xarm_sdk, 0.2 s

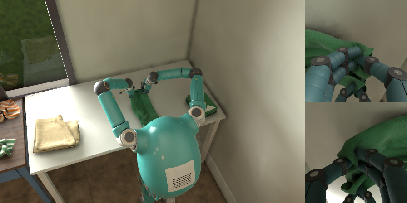R 584 -55 108, 36 21 -91, -93 -2 -37, 0, tips 0 -10 145, 12 4 145, -12 5 147. L 581 44 108, 37 -20 -91, 93 2 37, 0, tips 0 10 145, 12 -1 145, -12 -2 147. Base. Camera -726 443 1608, 59 -27 -76, -37 -93 4
right.set_servo_cartesian([584.2, -55.0, 107.6, -157.5, 11.1, -84.4])
right.set_gripper_position(0)
right.move_thumb(0.0, -10.0, 144.9)
right.move_index(11.5, 4.2, 144.9)
right.move_middle(-11.5, 4.7, 147.1)
left.set_servo_cartesian([581.0, 44.0, 108.5, 157.7, 11.0, 87.0])
left.set_gripper_position(0)
left.move_thumb(0.0, 9.7, 144.6)
left.move_index(11.5, -1.4, 144.9)
left.move_middle(-11.5, -1.6, 146.7)
base.move(0.0, 0.0, 0.0)

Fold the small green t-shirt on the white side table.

right.set_servo_cartesian([577.1, -56.8, 117.0, -152.9, 11.2, -83.0])
right.move_thumb(0.0, 17.1, 128.3)
right.move_index(11.5, -13.2, 135.8)
right.move_middle(-11.5, -19.3, 133.6)
left.set_servo_cartesian([573.6, 42.2, 118.3, 152.9, 11.3, 85.8])
left.set_gripper_position(1)
left.move_thumb(0.0, -16.3, 128.7)
left.move_index(11.5, 16.4, 134.6)
left.move_middle(-11.5, 20.4, 133.4)
base.move(0.0, -0.1, 0.0)
